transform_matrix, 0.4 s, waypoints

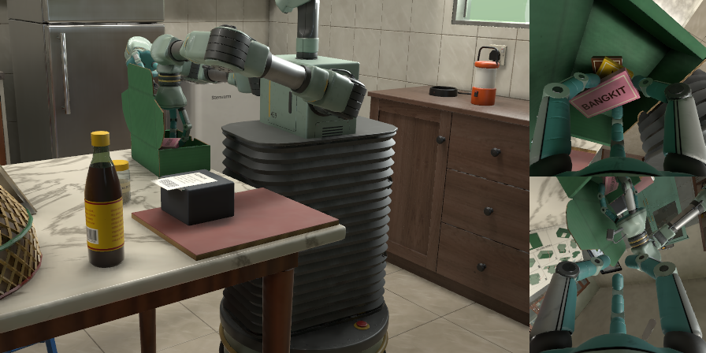R 430 -246 225, 23 95 -19, -49 29 82, 26, tips 0 -21 147, 18 10 147, -18 10 147. L 425 -52 67, 0 0 -100, -50 -87 0, 52, tips 0 31 146, 31 -19 146, -29 -18 147. Base. Camera 1028 1561 453, -47 -84 -27, -88 48 2
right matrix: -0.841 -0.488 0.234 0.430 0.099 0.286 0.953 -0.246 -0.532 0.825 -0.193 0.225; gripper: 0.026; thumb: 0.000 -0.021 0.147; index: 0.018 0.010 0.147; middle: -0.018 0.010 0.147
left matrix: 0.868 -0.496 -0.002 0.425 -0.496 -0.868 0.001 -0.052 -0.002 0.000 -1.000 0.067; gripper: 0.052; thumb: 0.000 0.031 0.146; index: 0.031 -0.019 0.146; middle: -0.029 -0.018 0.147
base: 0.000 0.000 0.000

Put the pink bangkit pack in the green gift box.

right matrix: -0.840 -0.489 0.234 0.429 0.098 0.287 0.953 -0.247 -0.533 0.824 -0.193 0.225; index: 0.018 0.011 0.147; middle: -0.018 0.011 0.147
left matrix: 0.869 -0.495 0.000 0.425 -0.495 -0.869 0.000 -0.053 0.000 0.001 -1.000 0.051; gripper: 0.037; thumb: 0.000 0.028 0.145; index: 0.017 -0.015 0.142; middle: -0.016 -0.014 0.143
